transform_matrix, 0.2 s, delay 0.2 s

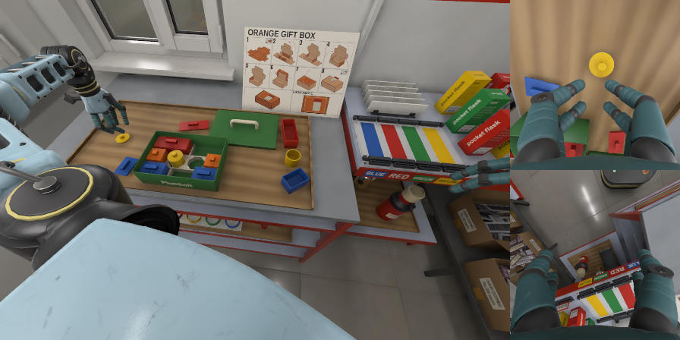R 515 -275 208, 0 0 -100, 0 100 0, 112, tips 19 -66 131, 19 66 131, -19 66 131, -19 -66 131. L 279 717 87, 0 -2 -100, 82 57 -1, 26, tips 18 21 131, 19 -21 131, -19 -21 131, -19 21 131. Base. Head 33 56. Camera 113 40 553, 47 30 -83, 54 -84 0
right matrix: -1.000 0.000 -0.001 0.515 0.000 1.000 -0.002 -0.275 0.001 -0.002 -1.000 0.208; gripper: 0.112; thumb: 0.019 -0.066 0.131; index: 0.019 0.066 0.131; middle: -0.019 0.066 0.131; ring: -0.019 -0.066 0.131
left matrix: -0.566 0.824 0.001 0.279 0.824 0.566 -0.024 0.717 -0.020 -0.013 -1.000 0.087; gripper: 0.026; thumb: 0.018 0.021 0.131; index: 0.019 -0.021 0.131; middle: -0.019 -0.021 0.131; ring: -0.019 0.021 0.131
base: 0.000 0.000 0.000
head: 0.567 0.972

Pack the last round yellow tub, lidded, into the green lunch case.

right matrix: -1.000 0.000 -0.002 0.515 0.000 1.000 -0.002 -0.276 0.002 -0.002 -1.000 0.208
left matrix: -0.577 0.817 -0.003 0.283 0.817 0.577 -0.004 0.733 -0.002 -0.004 -1.000 0.078
head: 0.566 0.971
